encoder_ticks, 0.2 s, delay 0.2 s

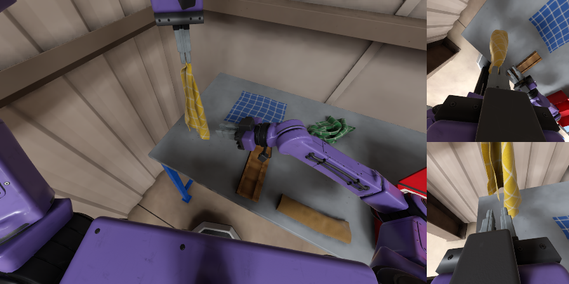R joints 52 49 123 130 -96 -47 14, 435 30 203, 30 87 -40, 95 -33 0, 16. L joints 153 18 45 74 8 -118 92, 498 139 404, 0 0 -100, 30 -95 0, 2. Torso joints 746. Base. Head 9 56. Camera 120 11 600, 55 8 -83, 15 -99 0
2645,2604,3444,3532,954,1514,2205,16,3786,2250,2562,2894,2145,703,3096,2,746,0,0,2048,2147,2686

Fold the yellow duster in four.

2561,2517,3446,3477,797,1643,2176,16,3786,2250,2562,2894,2145,703,3097,3,746,0,0,2048,2147,2684
